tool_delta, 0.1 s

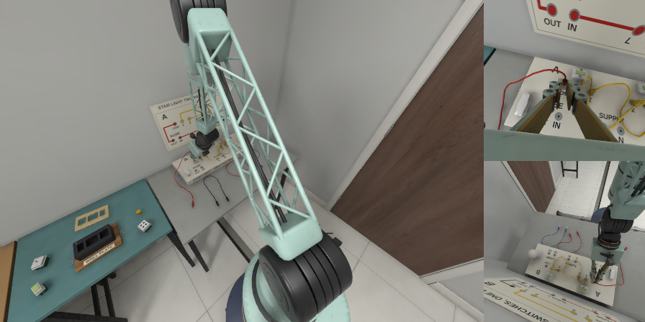R -320 731 813, -45 79 42, 68 -1 73, 11. Base. Camera 1631, 0 69 72, 100 0 0

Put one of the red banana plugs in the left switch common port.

R498500502501501501489 B500500500
